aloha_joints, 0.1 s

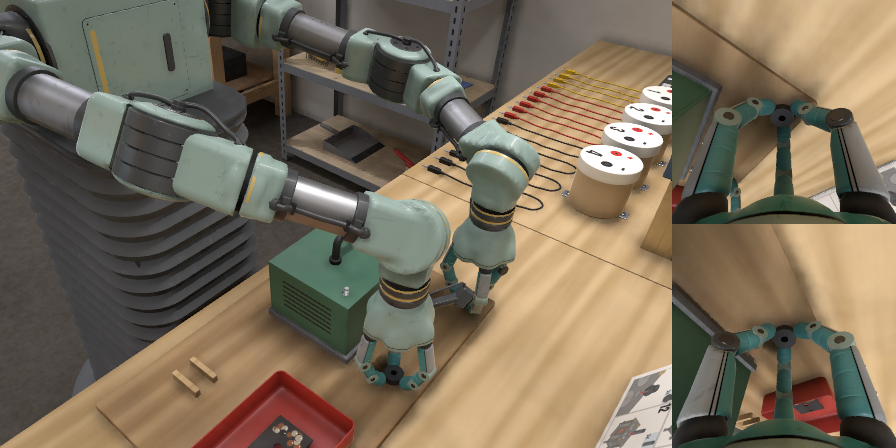R joints 91 -2 -122 40 -89 84 -107, 639 -34 29, 0 0 -100, 50 -87 0, 23, tips 0 -20 148, 18 10 147, -16 9 148. L joints 81 17 -89 48 -126 100 66, 650 172 28, 0 0 -100, 42 91 0, 24, tips 0 17 148, 17 -10 147, -18 -11 147. Torso joints 332. Base. Camera 869 -458 632, -50 63 -60, 77 63 2
[1.417, 0.291, -1.546, 0.844, -2.207, 1.749, 1.154, 0.17, 0.000, 0.017, 0.148, 0.017, -0.010, 0.147, -0.018, -0.011, 0.147, 1.586, -0.041, -2.121, 0.690, -1.547, 1.466, -1.866, 0.16, 0.000, -0.020, 0.148, 0.018, 0.010, 0.147, -0.016, 0.009, 0.148, 0.332, 0.000, 0.000, 0.000]

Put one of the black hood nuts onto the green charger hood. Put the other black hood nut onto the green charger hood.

[1.417, 0.290, -1.546, 0.842, -2.207, 1.749, 1.153, 0.04, 0.000, 0.004, 0.141, 0.001, 0.000, 0.137, -0.002, -0.001, 0.138, 1.585, -0.042, -2.121, 0.689, -1.547, 1.467, -1.867, 0.05, 0.000, -0.010, 0.143, 0.005, 0.002, 0.140, -0.003, 0.001, 0.140, 0.332, 0.000, 0.000, 0.000]
